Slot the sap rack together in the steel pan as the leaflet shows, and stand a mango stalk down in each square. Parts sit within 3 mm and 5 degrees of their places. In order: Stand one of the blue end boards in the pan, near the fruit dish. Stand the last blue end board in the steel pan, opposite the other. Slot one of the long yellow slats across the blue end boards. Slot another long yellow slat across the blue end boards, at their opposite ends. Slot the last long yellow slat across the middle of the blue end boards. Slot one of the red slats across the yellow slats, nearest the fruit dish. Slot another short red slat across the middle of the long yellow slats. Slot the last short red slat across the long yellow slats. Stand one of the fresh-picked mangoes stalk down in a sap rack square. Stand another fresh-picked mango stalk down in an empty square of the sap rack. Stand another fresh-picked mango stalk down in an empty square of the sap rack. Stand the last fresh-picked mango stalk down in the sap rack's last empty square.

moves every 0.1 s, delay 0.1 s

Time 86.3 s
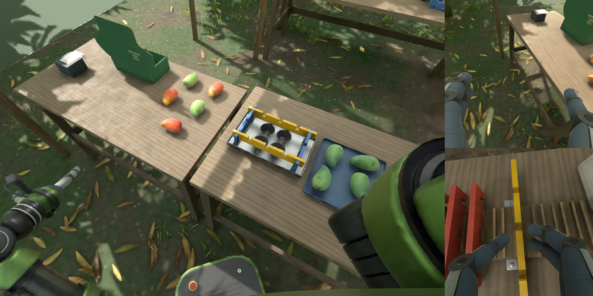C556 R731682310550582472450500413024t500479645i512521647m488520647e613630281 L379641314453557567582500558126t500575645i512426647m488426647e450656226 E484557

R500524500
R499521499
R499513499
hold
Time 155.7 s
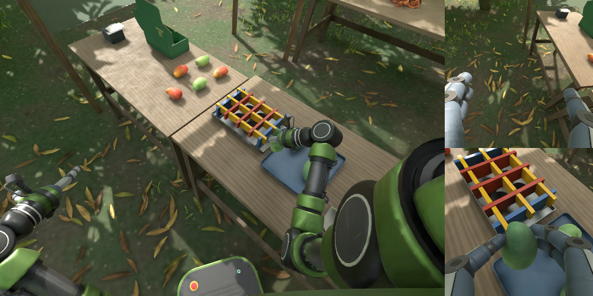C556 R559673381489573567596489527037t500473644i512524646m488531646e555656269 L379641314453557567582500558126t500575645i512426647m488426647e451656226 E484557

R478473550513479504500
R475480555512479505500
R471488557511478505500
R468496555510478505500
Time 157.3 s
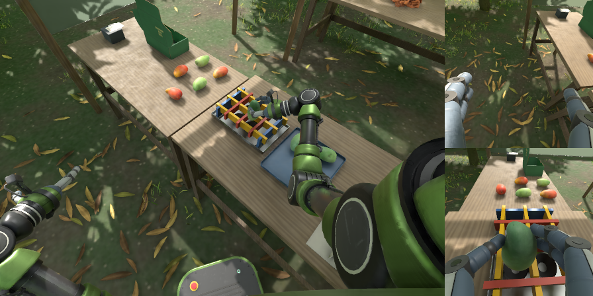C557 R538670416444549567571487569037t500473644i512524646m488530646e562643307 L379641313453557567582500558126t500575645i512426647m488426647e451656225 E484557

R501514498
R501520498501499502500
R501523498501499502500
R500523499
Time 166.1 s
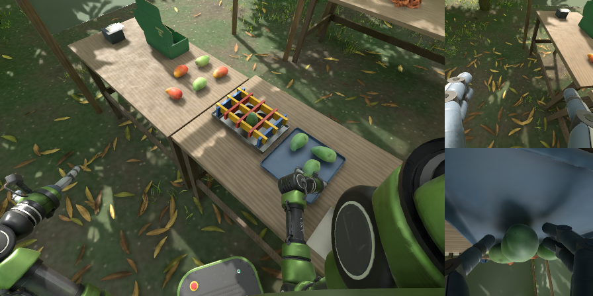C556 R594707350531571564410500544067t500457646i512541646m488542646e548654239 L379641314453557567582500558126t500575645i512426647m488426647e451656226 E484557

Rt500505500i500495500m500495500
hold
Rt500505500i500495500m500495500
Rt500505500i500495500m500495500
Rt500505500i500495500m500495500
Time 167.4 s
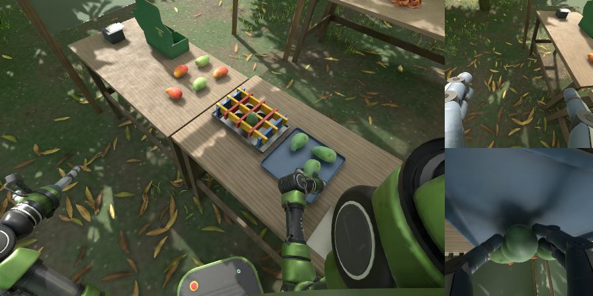C556 R594707350531571564410500544045t500469645i512527647m488535646e548654239 L379641314453557567582500558126t500575645i512426647m488426647e451656226 E484557

Rt500522493i500486496m500484497
Rt500527490i500479493m500479495
Rm500479495
R501496500i500479493m500477495
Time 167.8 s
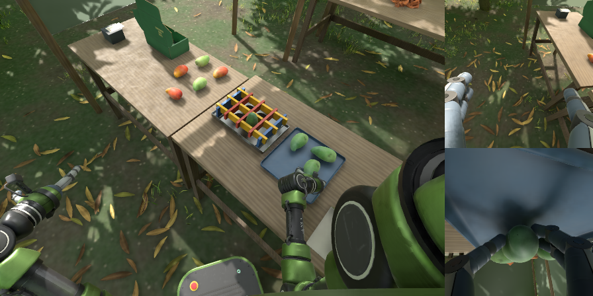C556 R594707350531571564410500544037t500474644i512525646m488533646e548654239 L379641314453557567582500558126t500575645i512426647m488426647e451656226 E484557

R501489501
R502478507500501502500m500478494
R503466516500503504500
R505458529500505507500
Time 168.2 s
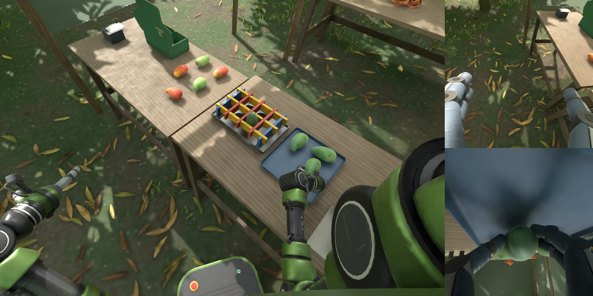C556 R595703352531571563410499544036t500474644i512524646m488532647e548654239 L379641314453557567582500558126t500575645i512426647m488426647e451656226 E484557

R507456542499507509500
R507459554499508512500
R506464561499509513500
R505469564499510514500
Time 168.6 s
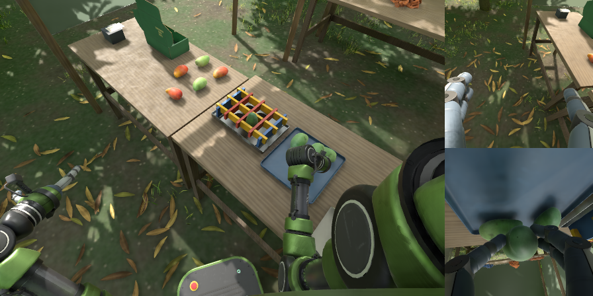C556 R597690366528575560415490551036t500474644i512524646m488532646e550657254 L379641314453557567582500558126t500575645i512426647m488426647e451656226 E484557

R503472566499511515500
R500475566499511515500
R497477567499512516500
R493479566499512516500
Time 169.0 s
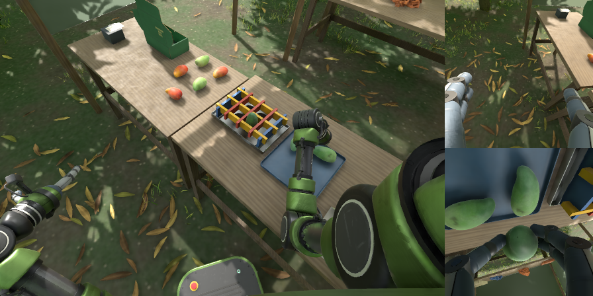C557 R598682388522580556425477562036t500474644i512524646m488532646e555654281 L379641313453557567582500558126t500575645i512426647m488426647e451656226 E484557

R489480566499513517500
R485481565499514518500
R480482562499515518500
R476482557499515519500
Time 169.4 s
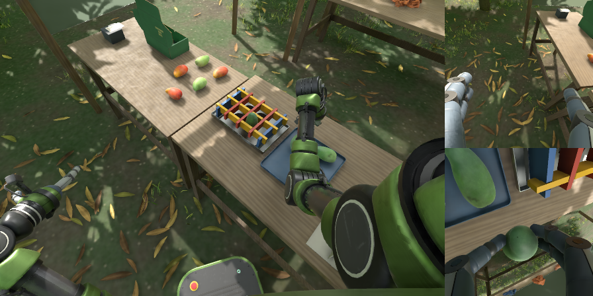C557 R594676410514584552441465573036t500474644i512524646m488532646e560643307 L379641313453557567582500558126t500575645i512426647m488426647e451656225 E484557

R472484551499515519500
R469485545499515519500
R466486538498516519500
R464487531498516518500
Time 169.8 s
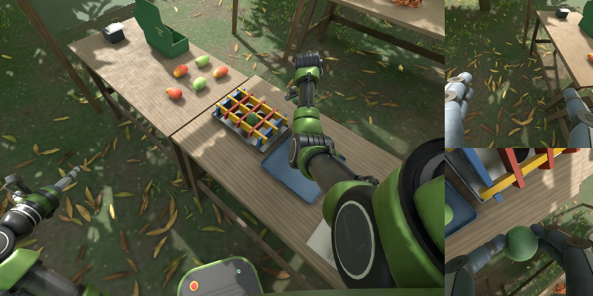C557 R586672426506587549460457581036t500474644i512524646m488532646e562626327 L379641313453557567582500558126t500575645i512426647m488426647e451656225 E484557

R462488525498516518500
R460489520498516518500
R459490515498516519500
R459490510498516519500
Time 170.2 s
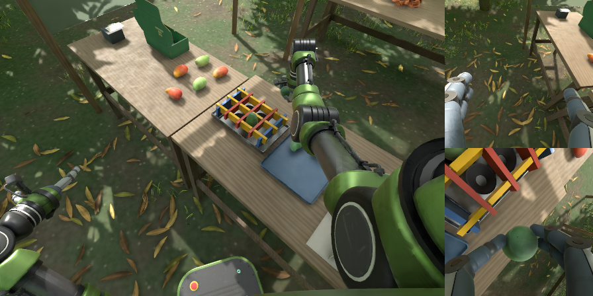C557 R572668437495588547489453588036t500474644i512524646m488532646e562610339 L379641313453557567582500558126t500575645i512426647m488426647e451656225 E484557

R459492506498516519500
R458492502498516519500
R458493499498516519500
R458494496498515519500
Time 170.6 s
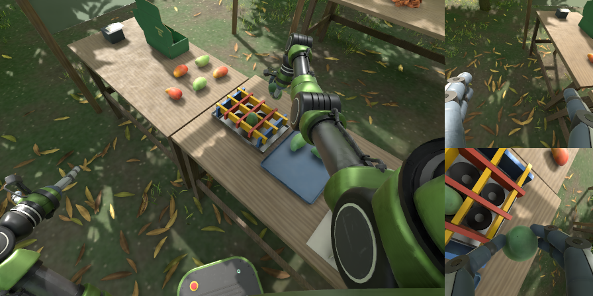C557 R560666439486587546513455588036t500474644i512524646m488532646e560602343 L379641313453557567582500558126t500575645i512426647m488426647e451656225 E484557

R459496493498515518500
R459496490497515518500
R459498488497516519500
R459499486497516519500
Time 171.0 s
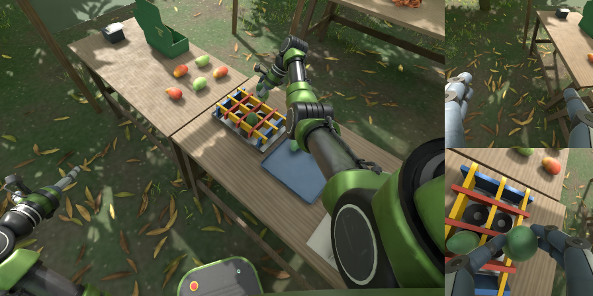C557 R544665438475584548540464584036t500474644i512524646m488532646e558608340 L379641313453557567582500558126t500575645i512426647m488426647e451656225 E484557

R460501485498516519500
R462504484498515519500t500522492m500478493
R465507483498514518500
R472510485498511515500
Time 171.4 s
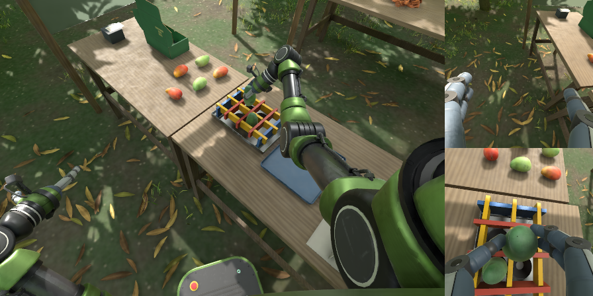C557 R532666434468580550559476577036t500474644i512523646m488532646e556619333 L379641313453557567582500558126t500575645i512426647m488426647e451656225 E484557

R480512488498508510500
R489510492499505506500
R495506496500502503500
hold
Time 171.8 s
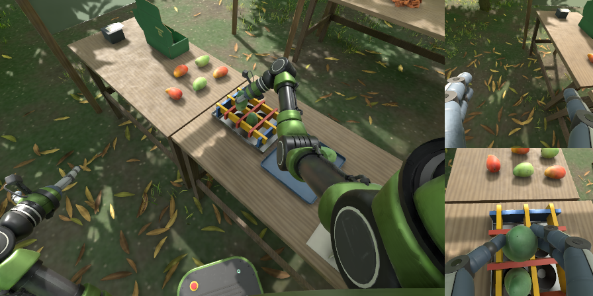C557 R524670431462576552571487570036t500474644i512523646m488532646e554627327 L379641313453557567582500558126t500575645i512426647m488426647e451656225 E484557

hold
hold
hold
R500505498
R500511498501500500500
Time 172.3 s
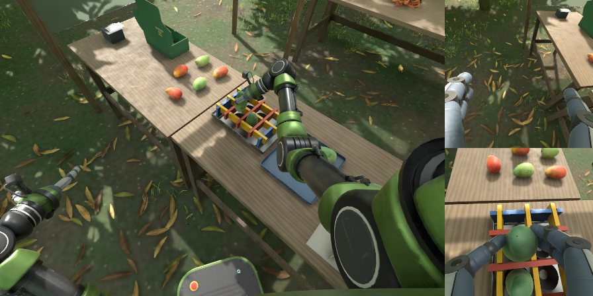C557 R524671431462576553571487570036t500474644i512523646m488532646e554627327 L379641313453557567582500558126t500575645i512426647m488426647e451656225 E484557

R500518498
R500521499
R500522499501500500500
R500521499
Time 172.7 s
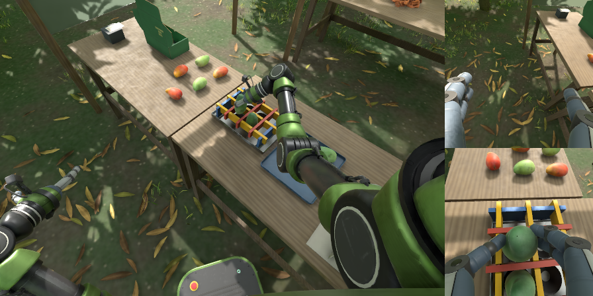C557 R524676430462576553571487570036t500474644i512523646m488532646e554627327 L379641313453557567582500558126t500575645i512426647m488426647e451656225 E484557

R500521498
R500520498
R500518498
R500516498
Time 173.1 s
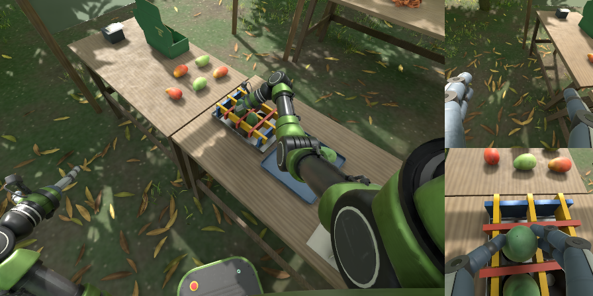C557 R524683431462575554571486570036t500474644i512523646m488532646e554627327 L379641313453557567582500558126t500575645i512426647m488426647e451656225 E484557

R500513498
R500510498
R500506499
hold
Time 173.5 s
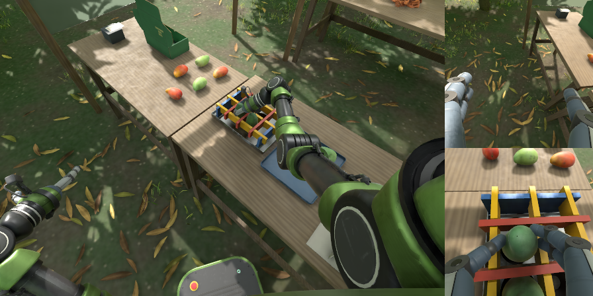C557 R524689430462575554571486570036t500474644i512523646m488532646e554626328 L379641313453557567582500558126t500575645i512426647m488426647e451656225 E484557

hold
hold
R500499498t500517495i500485495m500483495
R500500498t500506499i500495499m500494499
Rt500499500i500501500m500501500
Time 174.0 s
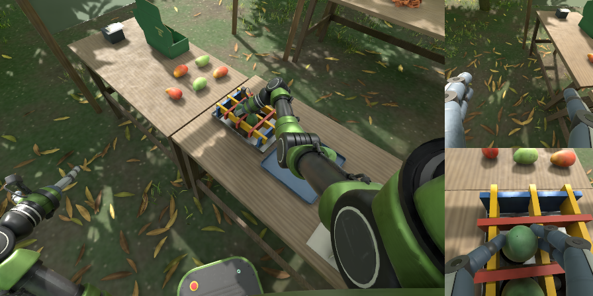C557 R524690431462575554571486570036t500474644i512523646m488532646e554625329 L379641313453557567582500558126t500575645i512426647m488426647e451656225 E484557

Rt500498499i500502500m500502500
R501499499t500498499i500503500m500504500
Rt500497500i500504500m500504500
R501498499t500490501i500513500m500510500
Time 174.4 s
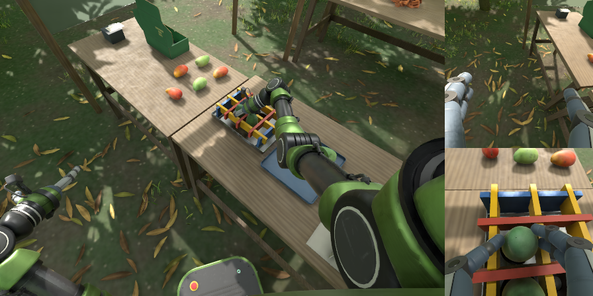C557 R524690431462575554570486570041t500471644i512525646m488534646e554625329 L379641313453557567582500558126t500575645i512426647m488426647e451656225 E484557

R500496499t500488501
R500492498t500490501m500504500
R499487498t500491501m500498500
R499479498t500495501
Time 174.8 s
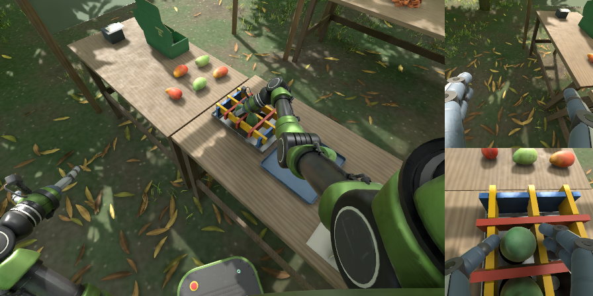C557 R524689431462575554571486569058t500464645i512536646m488542646e554625329 L379641313453557567582500558126t500575645i512426647m488426647e451656225 E484557

R500474499500501500500t500500501
R501473498500503501500t500502500
R503476498501506501500t500503500
R508481498502511501500
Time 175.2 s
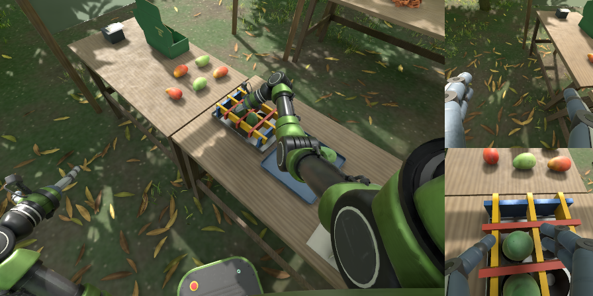C557 R524682431462575554571487569063t500458646i512538646m488540646e554627327 L379641313453557567582500558126t500575645i512426647m488426647e451656225 E484557

R512485497504516502500
R517489496504521502500
R520492494505523503500
R523494493505524502500
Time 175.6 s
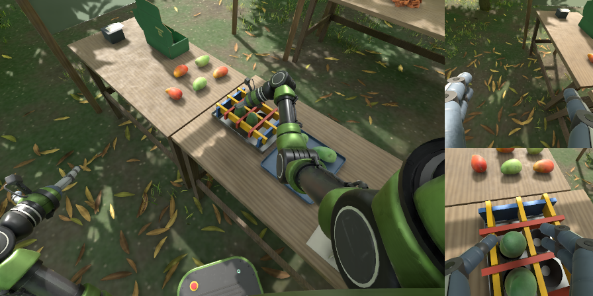C557 R527677430468574560580486559062t500460646i512538646m488540646e554634319 L379641313453557567582500558126t500575645i512426647m488426647e451656225 E484557

R525496491505524503500
R528496489505524503500
R532498487504524503500
R537499484504524502500
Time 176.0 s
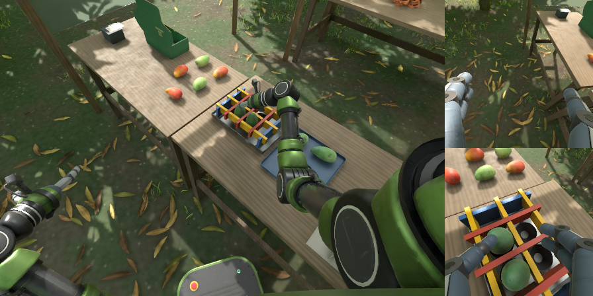C557 R536675428487569571594486531062t500460646i512538646m488540646e554643308 L379641313453557567582500558126t500575645i512426647m488426647e451656225 E484557

R540501481504524502500
R544502477505524502500
R547504473505524502500
R551506468505524502500
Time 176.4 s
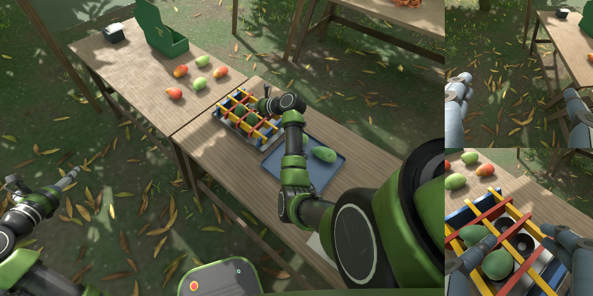C557 R549675423505566575599488504062t500460646i512538646m488540646e555649296 L379641313453557567582500558126t500575645i512426647m488426647e451656225 E484557

R551508465505524502500
R550510463505524502500
R547512462504524501500
R543513463504524501500
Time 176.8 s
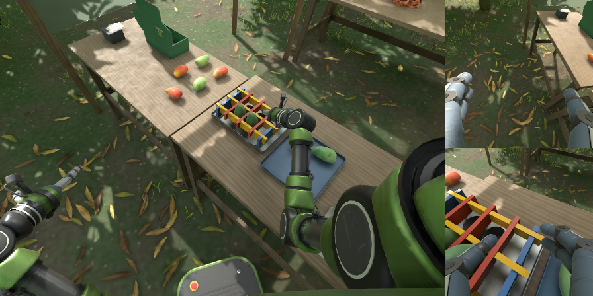C557 R564677414522562575597491479062t500460646i512538646m488540646e555654282 L379641313453557567582500558126t500575645i512426647m488426647e451656226 E484557

R539513464504524501500
R534513466505524502500
R530514469505524502500
R525514472504523502500
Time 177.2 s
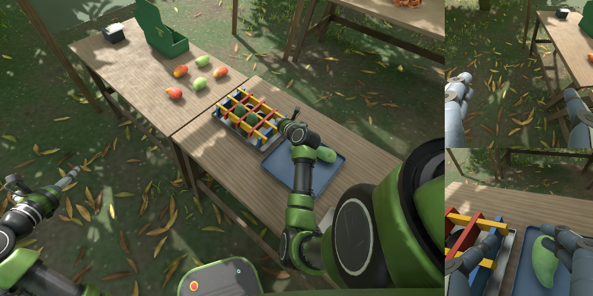C556 R579682401541560569588494453061t500460646i512538646m488540646e553656269 L379641313453557567582500558126t500575645i512426647m488426647e451656226 E484557

R520514477503521501500
R514513483503516501500
R508511489502511501500
R504507493
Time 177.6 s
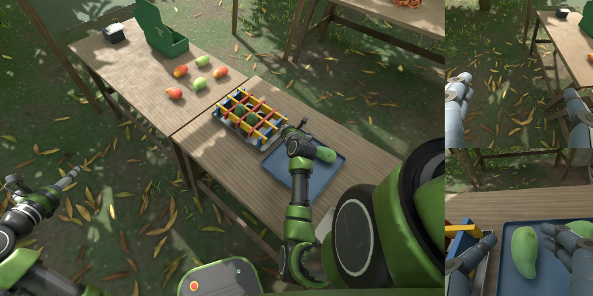C556 R587686393556558559573499432061t500460646i512538646m488540646e552657262 L379641314453557567582500558126t500575645i512426647m488426647e451656226 E484557

R502503497501503500500
hold
hold
R500499499
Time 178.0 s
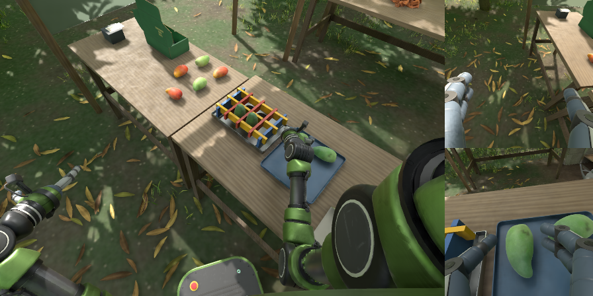C556 R589689390560557556568500427061t500460646i512538646m488540646e552657261 L379641314453557567582500558126t500575645i512426647m488426647e451656226 E484557

hold
R499502498t500497500i500504501m500502501
R497506498499501500500
R494513497499502500500i500503500
R492518497
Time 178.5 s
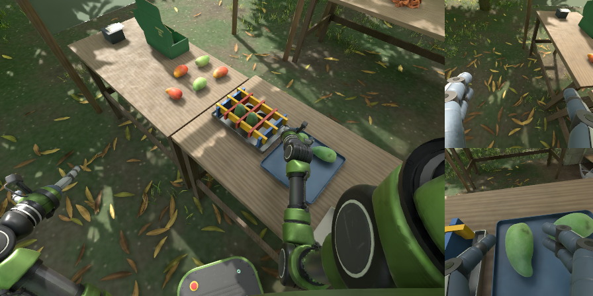C556 R589690390560557555568500426066t500458646i512541647m488541647e552657261 L379641314453557567582500558126t500575645i512426647m488426647e451656226 E484557

R493523497500502500500
R496525497
R498526498
R499526499
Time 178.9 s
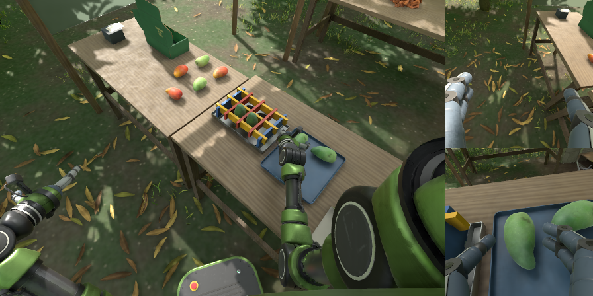C556 R587697390562557554566500425067t500457646i512542646m488542647e551657261 L379641314453557567582500558126t500575645i512426647m488426647e451656226 E484557

R500524499
R500520499
R500514499
hold
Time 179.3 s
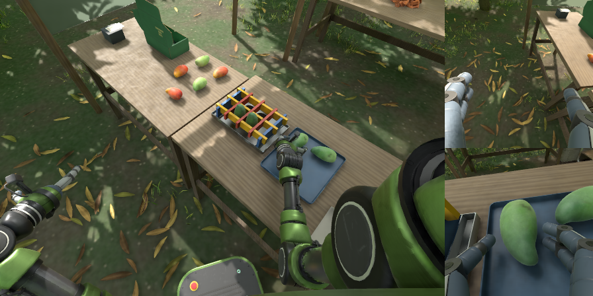C557 R586705389562557554566500425067t500457646i512542646m488542647e552657262 L379641314453557567582500558126t500575645i512426647m488426647e451656226 E484557

R500503499
hold
hold
hold
Rt500504500i500496501m500496500
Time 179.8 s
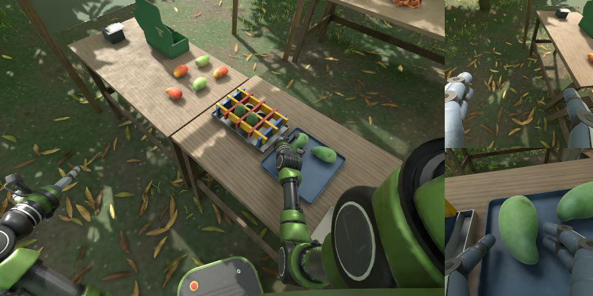C556 R586707389562557554566500425067t500457646i512542646m488542647e552657263 L379641314453557567582500558126t500575645i512426647m488426647e451656226 E484557

Rt500505500i500495501m500495500
Ri500495500
Rt500505500i500495500m500495500
Rt500505500i500495500m500495500
Rt500505500i500495500m500495500
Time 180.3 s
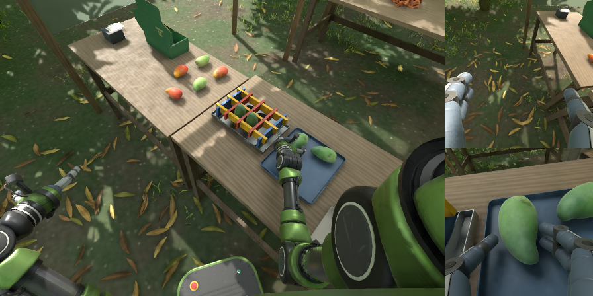C556 R586707389562557554566500425057t500462646i512537647m488537647e552657262 L379641314453557567582500558126t500575645i512426647m488426647e451656226 E484557

Rt500505500i500495500m500494500
Rt500506500i500494500m500494500
Rt500506500i500494500m500494500
Rt500500499i500499500m500494500
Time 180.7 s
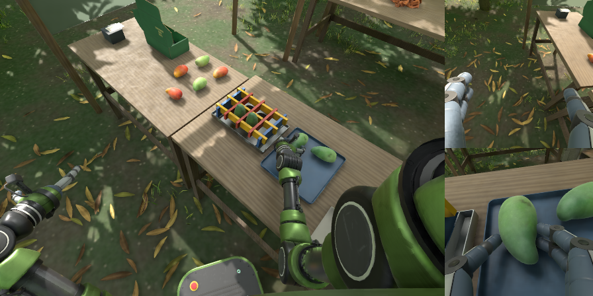C556 R586707389562557554566500425046t500468646i512532647m488530647e552657263 L379641314453557567582500558126t500575645i512426647m488426647e451656226 E484557

Rt500506499i500495499m500496499
Rt500517495i500487497m500489497
Rt500527491i500480494m500482494
Rt500528489i500478493m500480493
R501498499t500527490i500477493m500479493
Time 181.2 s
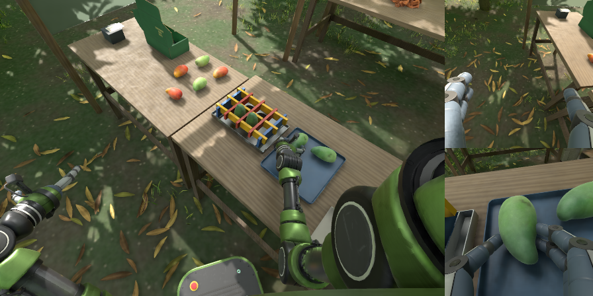C556 R586707389562558554566500425042t500470645i512530647m488528647e552657262 L379641314453557567582500558126t500575645i512426647m488426647e451656226 E484557

R501492500
R501484502501500499500
R501469506503499497500
R501455511505499495500
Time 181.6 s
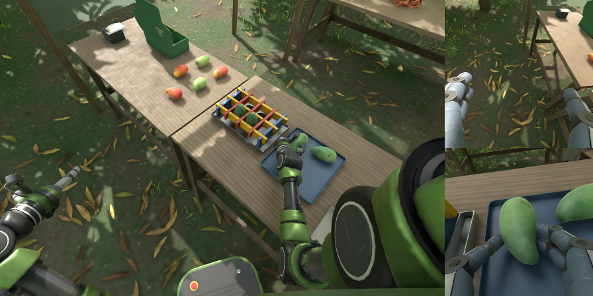C557 R587705390562558554566500425039t500472644i512529647m488527646e552657262 L379641314453557567582500558126t500575645i512426647m488426647e451656226 E484557

R502442516508498492500
R502435519510497491500
R503433520511497489500
R502432520511497488500
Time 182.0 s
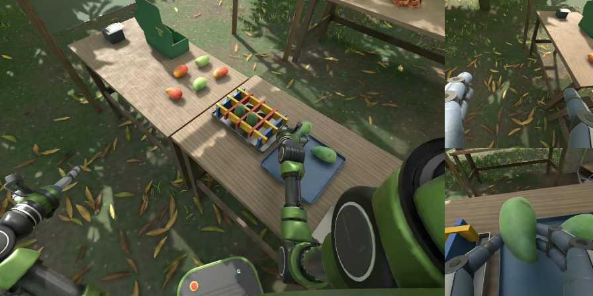C557 R587689395564549559567500426039t500472644i512529647m488527646e552657263 L379641314453557567582500558126t500575645i512426647m488426647e451656226 E484557

R502431520512497487500
R501431519512497487500
R500431516512497486500
R498431514512498485500
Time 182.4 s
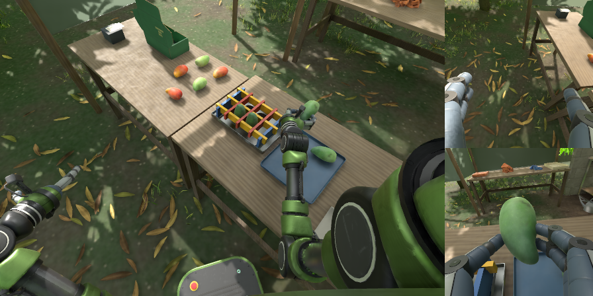C557 R588669401567534566570500428039t500472644i512529647m488527646e552656266 L379641313453557567582500558126t500575645i512426647m488426647e451656226 E484557

R497430512512498485500
R496430511512499484500
R496429509513499484500
R496430507513499483500
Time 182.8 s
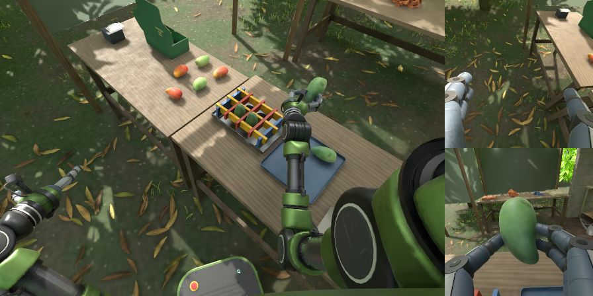C557 R587643407570511571572497430039t500472644i512529647m488527646e552656271 L379641313453557567582500558126t500575645i512426647m488426647e451656226 E484557

R495430505512499483500
R494430503512500482500
R492430501512501482500
R491429499512502481500
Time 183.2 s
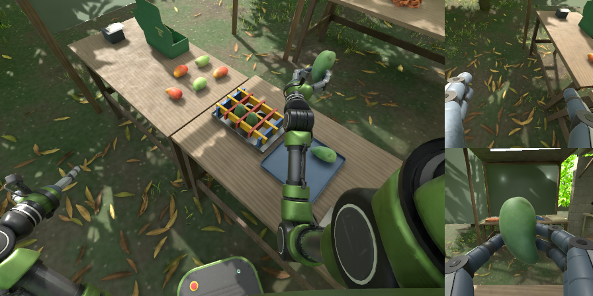C557 R586619409569488571571493430039t500472644i512529647m488527646e553655276 L379641313453557567582500558126t500575645i512426647m488426647e451656226 E484557

R489430496512502481500
R488430494512503480500
R487433493512504479500
R487434492512504479500
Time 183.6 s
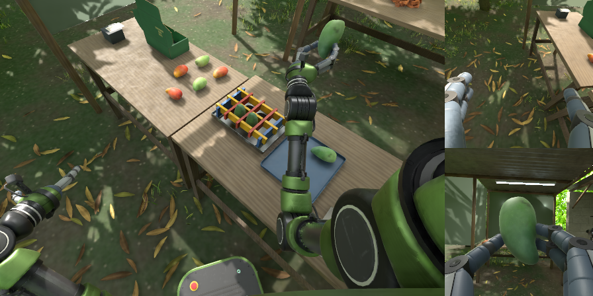C557 R583598409566467567568488428039t500472644i512529647m488527646e553654282 L379641313453557567582500558126t500575645i512426647m488426647e451656225 E484557

R486437490511505479500
R484438489510506479500
R483441488510507479500
R482445488509507479500
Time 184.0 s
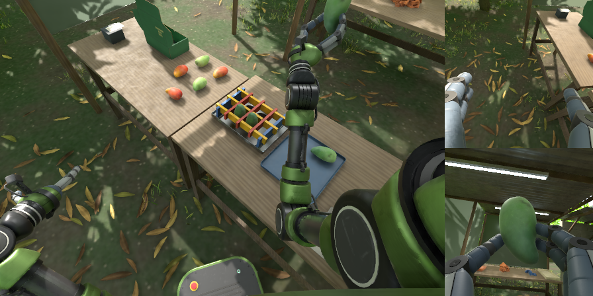C557 R578577406558443558560482422039t500472644i512529647m488527646e553652289 L379641313453557567582500558126t500575645i512426647m488426647e451656225 E484557

R482448489509508479500
R481451489508509479500
R481454490508510479500
R480457490507510479500t500525492i500477493m500479493
